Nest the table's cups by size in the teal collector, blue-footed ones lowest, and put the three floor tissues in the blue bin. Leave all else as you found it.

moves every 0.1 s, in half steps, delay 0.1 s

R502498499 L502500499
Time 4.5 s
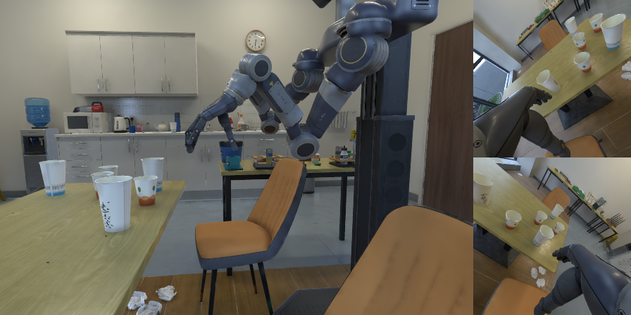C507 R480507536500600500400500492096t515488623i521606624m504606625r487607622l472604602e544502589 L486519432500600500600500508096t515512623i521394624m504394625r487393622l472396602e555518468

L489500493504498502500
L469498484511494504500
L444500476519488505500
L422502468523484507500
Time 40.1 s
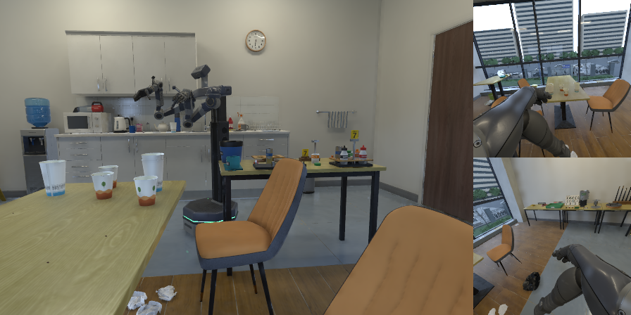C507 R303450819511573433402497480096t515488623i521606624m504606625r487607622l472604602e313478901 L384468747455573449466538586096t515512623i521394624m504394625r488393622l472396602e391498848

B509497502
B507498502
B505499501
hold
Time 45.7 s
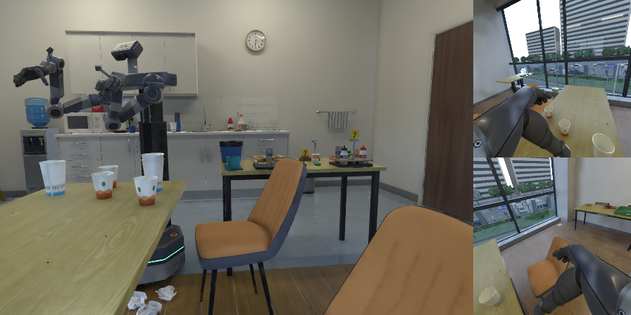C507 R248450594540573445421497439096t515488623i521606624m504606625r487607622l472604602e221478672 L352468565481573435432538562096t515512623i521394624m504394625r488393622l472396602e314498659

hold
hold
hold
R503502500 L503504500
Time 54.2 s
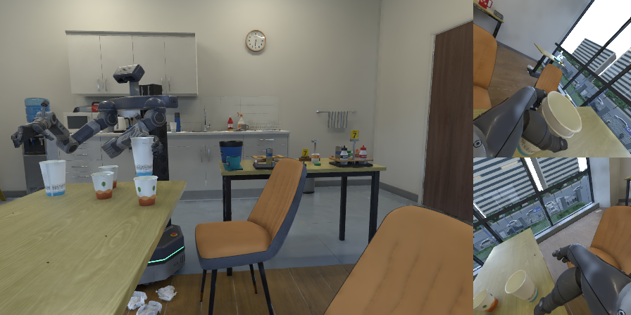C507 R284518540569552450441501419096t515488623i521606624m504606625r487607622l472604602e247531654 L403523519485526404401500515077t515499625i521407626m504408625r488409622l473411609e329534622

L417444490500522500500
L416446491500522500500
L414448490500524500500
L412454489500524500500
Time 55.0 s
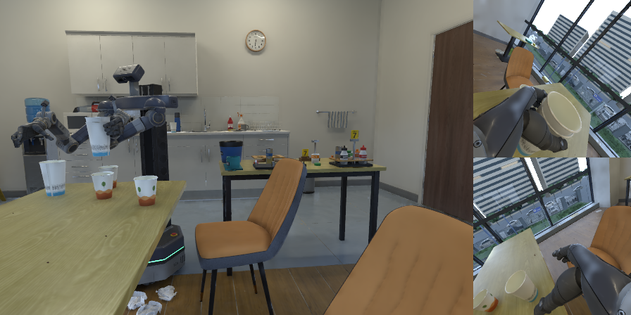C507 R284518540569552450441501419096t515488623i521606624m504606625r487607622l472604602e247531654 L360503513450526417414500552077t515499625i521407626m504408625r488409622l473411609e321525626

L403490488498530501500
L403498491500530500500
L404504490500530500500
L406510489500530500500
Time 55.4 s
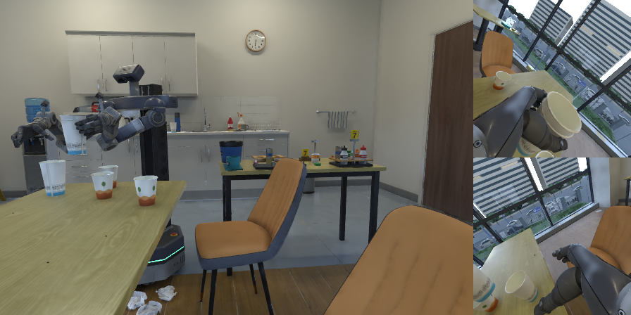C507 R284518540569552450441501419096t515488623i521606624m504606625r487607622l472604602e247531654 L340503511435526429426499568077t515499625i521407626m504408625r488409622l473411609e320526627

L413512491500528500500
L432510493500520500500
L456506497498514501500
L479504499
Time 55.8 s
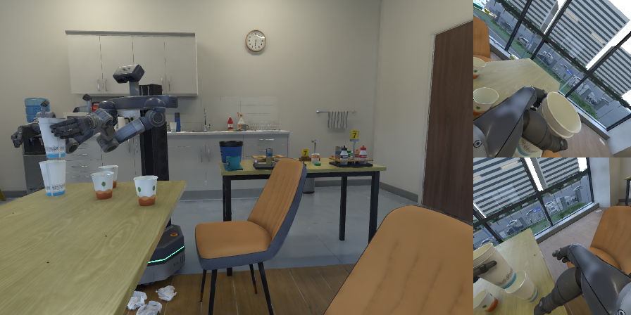C507 R284518540569552450441501419096t515488623i521606624m504606625r487607622l472604602e247531654 L324506510424526440438500579077t515499625i521407626m504408625r488409622l473411609e321527627

R501498502 L496500501500502500500
hold
hold
hold
hold
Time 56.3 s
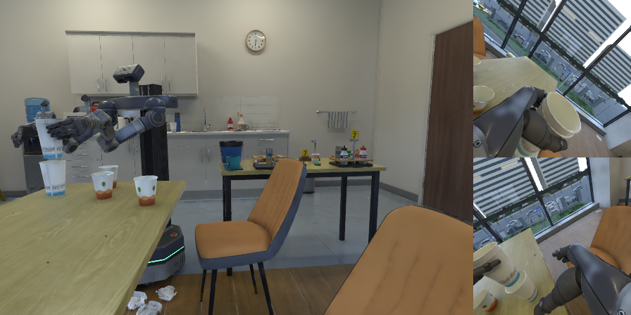C507 R284518540569552450441501419096t515488623i521606624m504606625r487607622l472604602e247531654 L323506509423526441439500579077t515499625i521407626m504408625r488409622l473411609e321527627

hold
L503498503
hold
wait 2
L498524501e502510506
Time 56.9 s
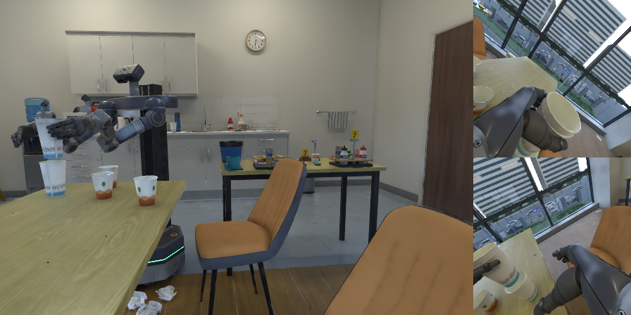C507 R284518540569552450441501419096t515488623i521606624m504606625r487607622l472604602e247531654 L324506510423526441439500579077t515499625i521407626m504408625r488409622l473411609e321528627

L497550500e509524514
L497566500e515538516
L501572502e521544516
L501566502e520538515
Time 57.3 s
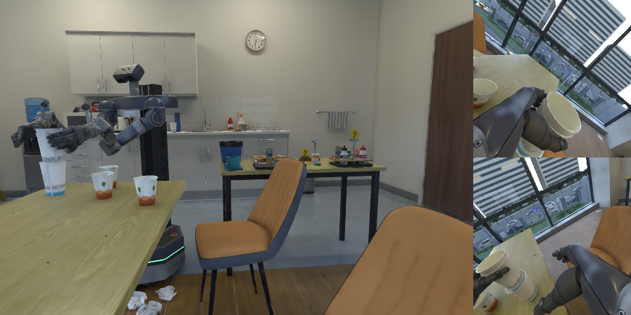C507 R284518540569552450441501419096t515488623i521606624m504606625r487607622l472604602e247531654 L323521509424526441439500579077t515499625i521407626m504408625r488409622l473411609e324535631

L500548503e516526510
L500526503e509514505
Le503504500
hold
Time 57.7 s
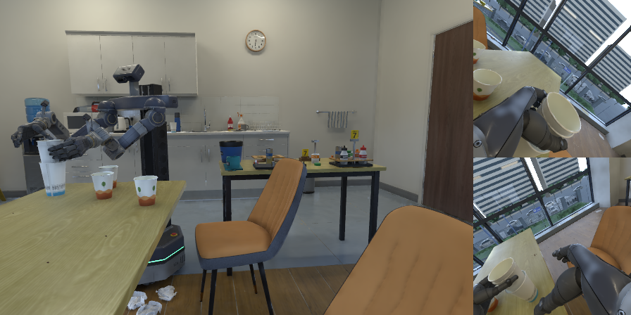C507 R284518540569552450441501419096t515488623i521606624m504606625r487607622l472604602e247531654 L323526509423526441439500579077t515499625i521407626m504408625r488409622l473411609e327539632

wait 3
Lt500497500i500502500m500501500l500499500
L500496503t500501500i500501500m500501500r500500501l500499500
Lt500501500i500498500m500498500r500498500
Lt500502500i500497500m500497500r500497500l500498499
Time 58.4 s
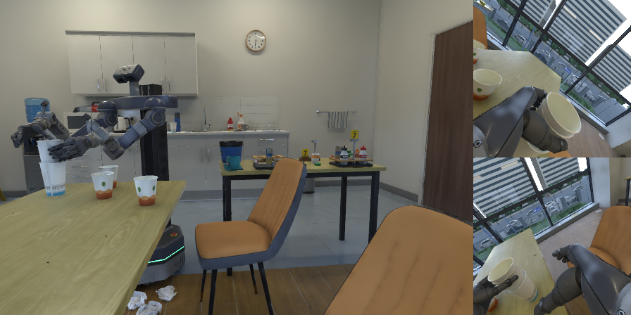C507 R284518540569552450441501419096t515488623i521606624m504606625r487607622l472604602e247531654 L323526509423526441439500579079t515501625i521406626m504407625r488409622l473410609e326539632

Lt500503500i500495500m500495500r500495499l500496499
L505496503t500508499i500493500m500490500r500488500l499489495
L517486515t500509499i500492499m500489500r500491500l500490496
L531478526i500494499r500493500l499490495
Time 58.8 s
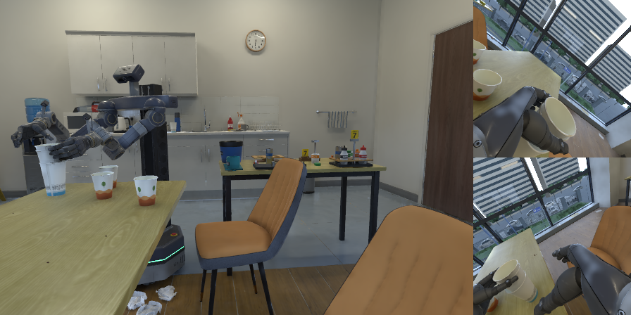C507 R284518540569552450441501419096t515488623i521606624m504606625r487607622l472604602e247531654 L325524511424526441439500579096t515509624i521397625m504396626r488397622l473401605e326539633

L543472534500500497500t501504499r500495500l499494497
L551470538503502495500l499496498
L555478536508502488500
L551492531513500481500i500498499
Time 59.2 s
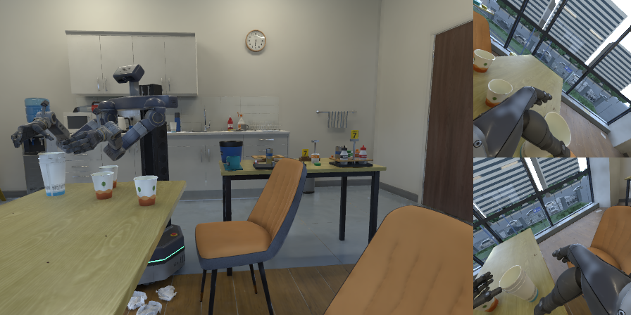C507 R284518540569552450441501419096t515488623i521606624m504606625r487607622l472604602e247531654 L336520519425534443439500579096t515512623i521396625m504394626r488393622l472396602e327540632

L540510521518500475500
L528522513520500471500e499486483
L523524510519500469500
L524524511520500471500
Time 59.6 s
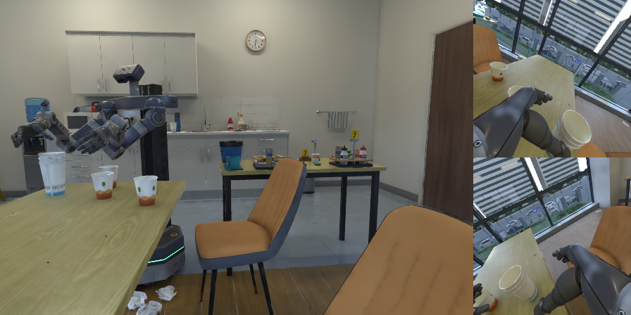C507 R284518540569552450441501419096t515488623i521606624m504606625r487607622l472604602e247531654 L342525521434554448439501579096t515512623i521398625m504394626r488393622l472396602e328537629

L528524513520500471500
L528522516520500471500
L528520519522498470500
L529518520523498471500
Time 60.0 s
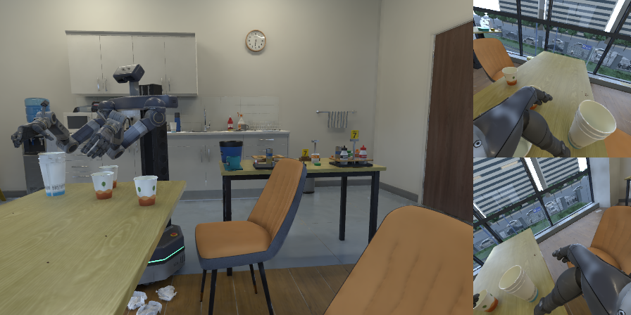C507 R284518540569552450441501419096t515488623i521606624m504606625r487607622l472604602e247531654 L349531525449575458439502579096t515512623i521398625m504394626r488393622l472396602e329537625

L532516523523498471500
L534516526523500471500
L534516526523500474500
L534516524523498474500
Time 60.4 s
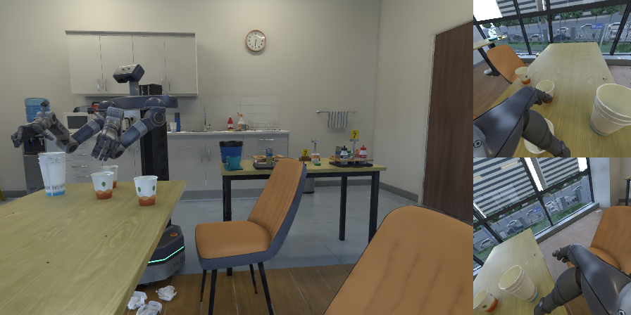C507 R284518540569552450441501419096t515488623i521606624m504606625r487607622l472604602e247531654 L357535531466590473439501579096t515512623i521398625m504394626r488393622l472396602e331536622

L532514523523498474500
L530514525521498475500
L524512520518498481500
L516508513511500486500e499496496
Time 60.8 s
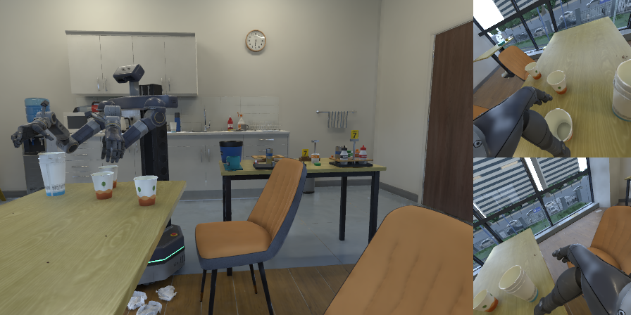C507 R284518540569552450441501419096t515488623i521606624m504606625r487607622l472604602e247531654 L364539536483598487437500578096t515512623i521398625m504394626r488393622l472396602e333536621

L509502508505500493500
hold
L501498502500500500500
L500498500
hold
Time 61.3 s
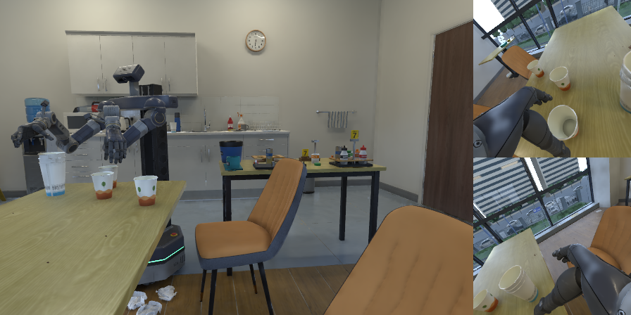C507 R284518540569552450441501419096t515488623i521606624m504606625r487607622l472604602e247531654 L365540537487599490437500578096t515512623i521398625m504394626r488393622l472396602e332535620

hold
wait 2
L498500501
hold
hold
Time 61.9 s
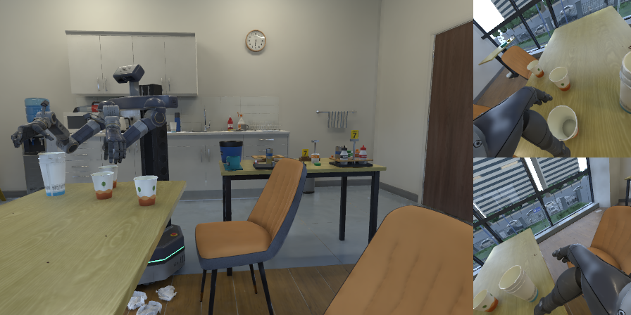C507 R284518540569552450441501419096t515488623i521606624m504606625r487607622l472604602e247531654 L365540536486599490437500578096t515512623i521398625m504394626r488393622l472396602e332536620

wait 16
L498520501
L496540498
L496546498
L496540498499498498500
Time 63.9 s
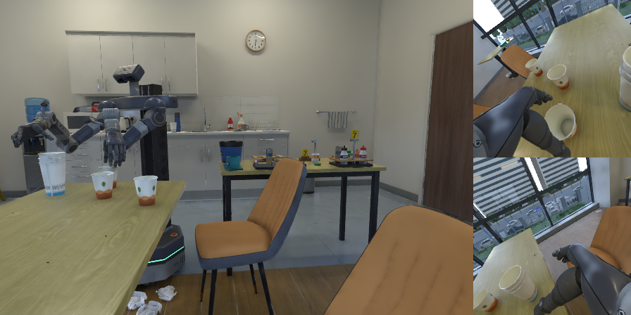C507 R284518540569552450441501419096t515488623i521606624m504606625r487607622l472604602e247531654 L364545536486599490437500578096t515512623i521398625m504394626r488393622l472396602e333539623

L497524500
L500506503500500500500
hold
L501498502
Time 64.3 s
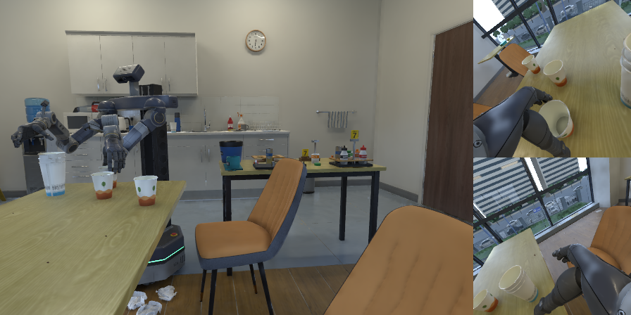C507 R284518540569552450441501419096t515488623i521606624m504606625r487607622l472604602e247531654 L364550536487599489437500578096t515512623i521398625m504394626r488393622l472396602e334541625

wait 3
Lt500487502i500506500m500508500r500509500l500506503
L500500503t500484502i500509500m500512500r500512500l501509505
Lt500485501i500509500m500511500
Lt499490500i500509500m500511500r500511500l500506503
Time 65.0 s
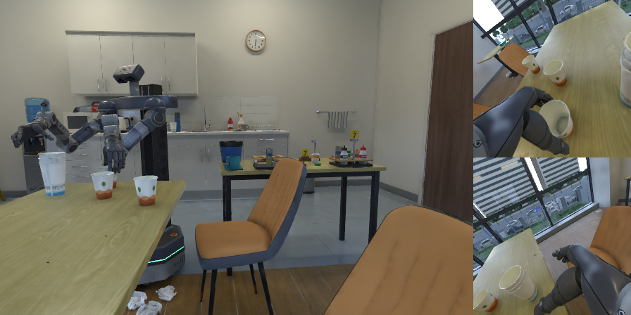C507 R284518540569552450441501419096t515488623i521606624m504606625r487607622l472604602e247531654 L364550536487599489437500578077t516498625i521407626m504404626r488404622l472403606e334541625

L501498502t499501500i500500499m500501500r500507500l500505502
Lt500496500i500503500m500501500r500506500l500505502
Lt501493500i500502500m500500499
Li500504501m500502500r500502500l500503501
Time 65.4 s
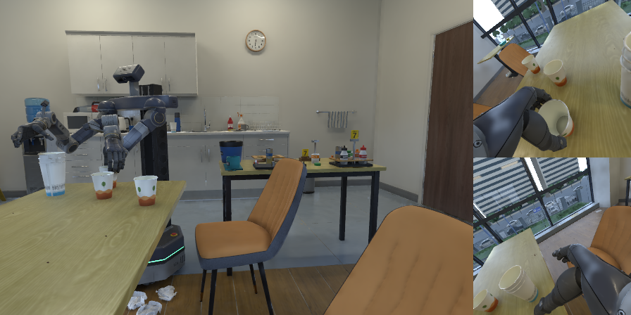C507 R284518540569552450441501419096t515488623i521606624m504606625r487607622l472604602e247531654 L364550536487599489437500578072t515495625i521409625m504407626r488411622l472409608e334541625

Lt500494500i500505500m500503500r500503500l500503501
L501494502t500495500i500507500m500503500r500503500l500503500
L500474500t500494500i500507500r500503500
L502450496t500493500m500502500r500503500l500502500
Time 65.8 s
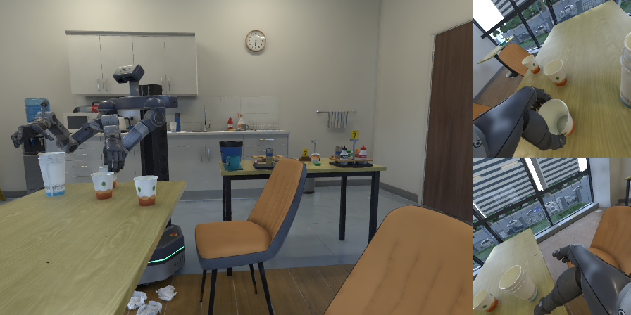C507 R284518540569552450441501419096t515488623i521606624m504606625r487607622l472604602e247531654 L364548535487599489437500578066t515492625i521411625m504411625r488414622l473413609e334540624

L507428477500502500500i500506500m500502500l500502500
L511416453500506500500t500493500i500507500m500502500
L517422432500508500500
L521432418500510500500
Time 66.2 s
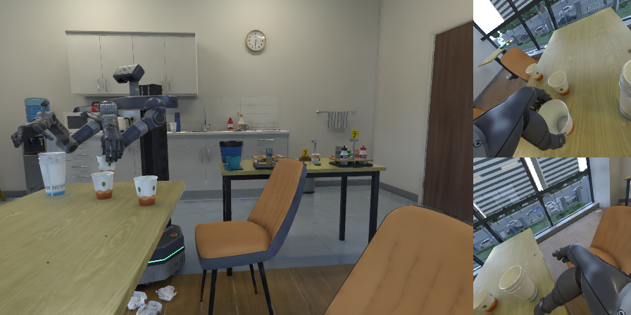C507 R284518540569552450441501419096t515488623i521606624m504606625r487607622l472604602e247531654 L365533528487599490439500579064t515491625i521412625m504412625r488416622l473415609e335527611

L522438413498512501500t501492500m500502500r500502500l500501500
L524444411498512501500
L531466411498516501500t501494500m500502500e559426442
L539490415497520500500t501495500i499505500e566440452
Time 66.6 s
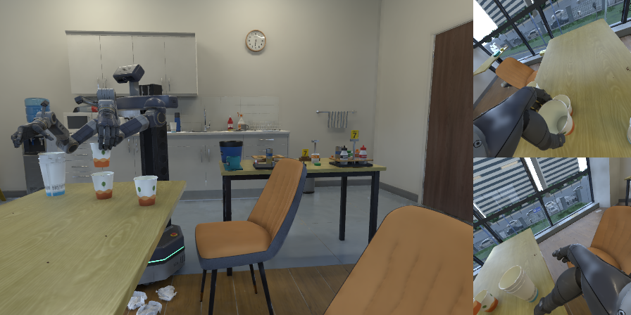C507 R284518540569552450441501419096t515488623i521606624m504606625r487607622l472604602e247531654 L371521508486599492447499585062t515490625i521413625m504413625r488418622l473416609e346509596

L537510434497520500500t501497500i499504500
L526518459498514501500t500498500i500503500
L512512483497508503500t500499500m499500500
L503504497i500502500m500499500
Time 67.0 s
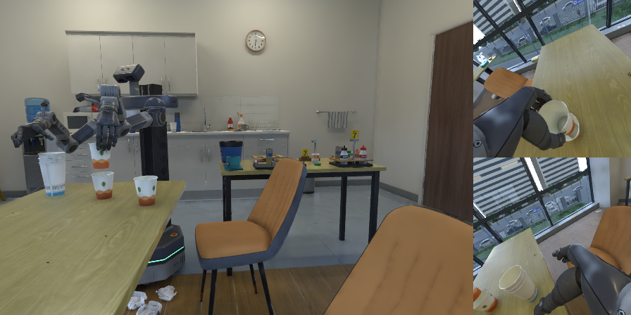C507 R284518540569552450441501419096t515488623i521606624m504606625r487607622l472604602e247531654 L378523495484599494458499591062t515491625i521413625m504414625r488418622l473416609e356504591

Lt500499500
Lt500500499
L498502504i500501500
L500522503t500499500
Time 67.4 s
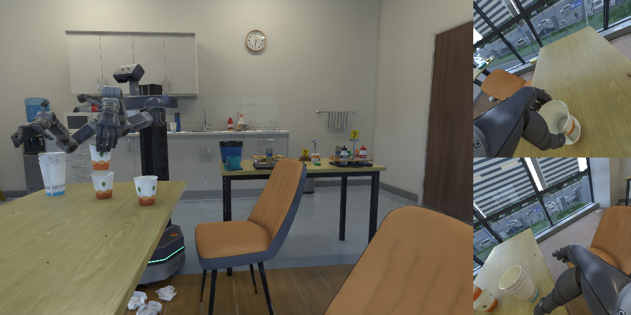C507 R284518540569552450441501419096t515488623i521606624m504606625r487607622l472604602e247531654 L378524495484598493458500591064t515492624i521413625m504413625r488418622l473416609e355505591

L500544503t500499500
L500564503i500502500m500501500r500502500l500502500
L497570503499500498500
L497562503
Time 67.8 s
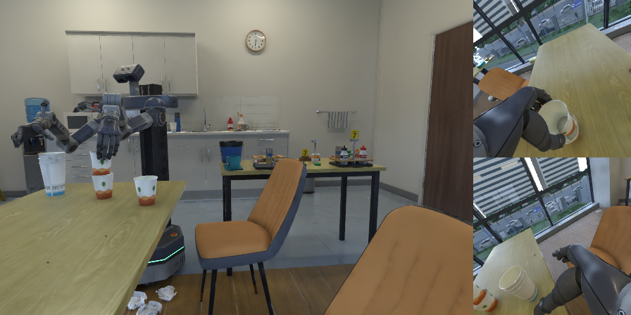C507 R284518540569552450441501419096t515488623i521606624m504606625r487607622l472604602e247531654 L378535495484598493458500591063t515492624i521413625m504413625r488419622l473417609e355513593

L498546504
L501524504
L500506503
hold
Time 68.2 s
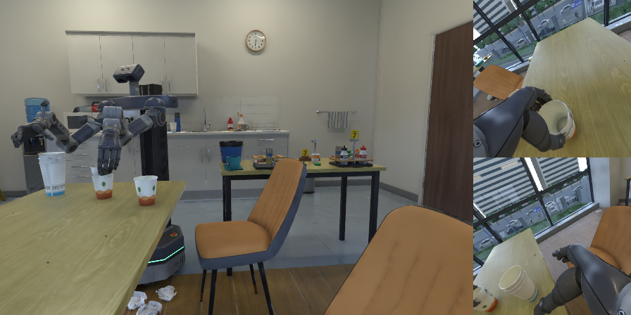C507 R284518540569552450441501419096t515488623i521606624m504606625r487607622l472604602e247531654 L378543495485599493458500591063t515492624i521414625m504414625r488420622l473418609e354517595

hold
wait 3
L498496504
hold
hold
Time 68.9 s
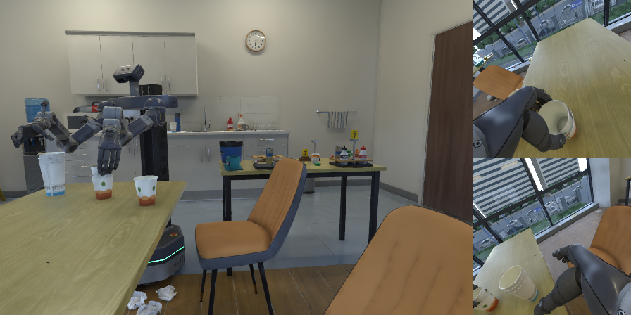C507 R284518540569552450441501419096t515488623i521606624m504606625r487607622l472604602e247531654 L378543495485599493458500591063t515492624i521414625m504414625r488420622l473418609e354517595

hold
L501496504t500499500i500501500
Lt500499500i500500501
L500496503t500502500i500498500m500498500r500498500l500498500
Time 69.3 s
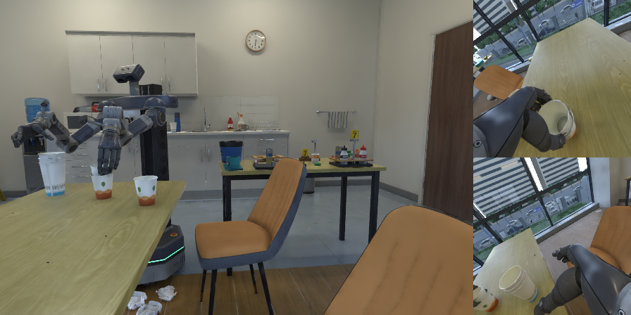C507 R284518540569552450441501419096t515488623i521606624m504606625r487607622l472604602e247531654 L378543496485599493458500591064t515492624i521413625m504414625r488420622l473418609e354517595

Lt500503500i500497500m500497500r500497500l500497500
Lt500505500i500496499m500495500r500495500
L501494502t500508500i500493500m500492500r500488500l500489498
L505474503t500514500i500486500m500485500r500479500l500483494
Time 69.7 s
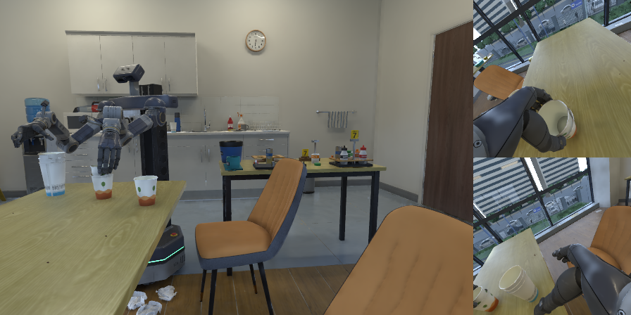C507 R284518540569552450441501419096t515488623i521606624m504606625r487607622l472604602e247531654 L378543495485599493458500591074t515497624i521408625m504408625r488414622l472413609e354516595

L512452506498498501500t500515499m500485500l500483493
L531446500495490507500l500491496
L552452491490484510500i500497499r500494499l499494497e520470484
L567466484487478516500l499496498
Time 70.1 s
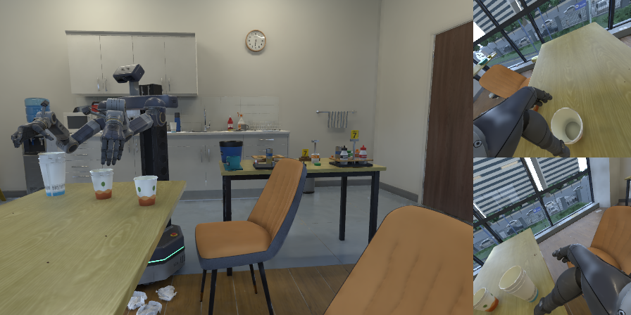C507 R284518540569552450441501419096t515488623i521606624m504606625r487607622l472604602e247531654 L384532494481597488452502588096t515512623i521396625m504394625r488396622l472397603e357511592

L575480481484474518500
L579490480481470518500
L577494481481470518500
L574500484483472517500
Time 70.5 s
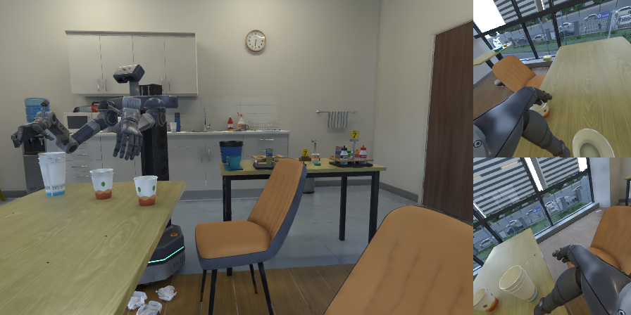C507 R284518540569552450441501419096t515488623i521606624m504606625r487607622l472604602e247531654 L401530489472591470434505575096t515512623i521396625m504394625r488393621l472396602e364510590

L573506485483472517500
L571516486481472518500
L568522486482472519500
L567528487484472518500
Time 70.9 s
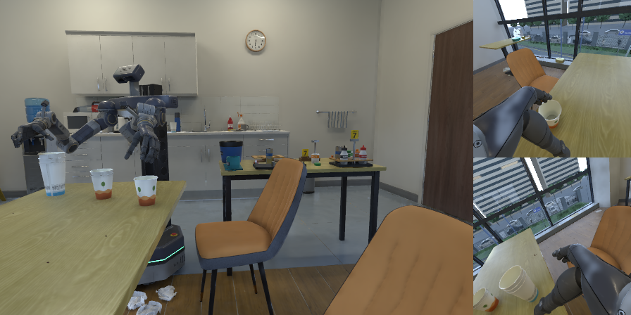C507 R284518540569552450441501419096t515488623i521606624m504606625r487607622l472604602e247531654 L419533484468581451418502557096t515512623i521396625m504394625r488393621l472396602e372512589

L562528491483474517500e528508500
L549524494484480513500
L533514496489486509500
L516506500
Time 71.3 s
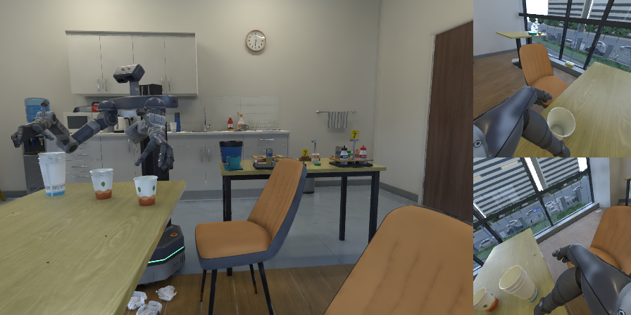C507 R284518540569552450441501419096t515488623i521606624m504606625r487607622l472604602e247531654 L428538481468573440411500546096t515512623i521396625m504394625r488393621l472396602e378513590

hold
hold
hold
L493512495499498498500
L489528486
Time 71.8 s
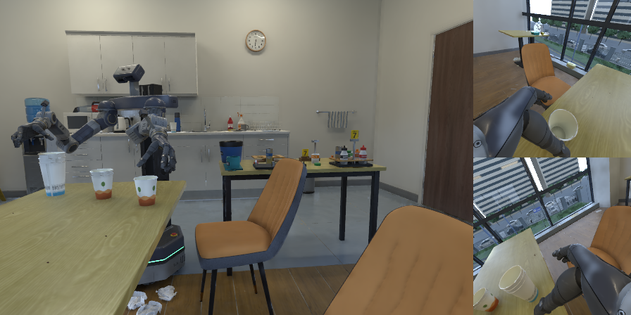C507 R284518540569552450441501419096t515488623i521606624m504606625r487607622l472604602e247531654 L429538481469573439411500545096t515512623i521396625m504394625r488393621l472396602e378514590

L486538480
L488540479
L488536482
L489526486
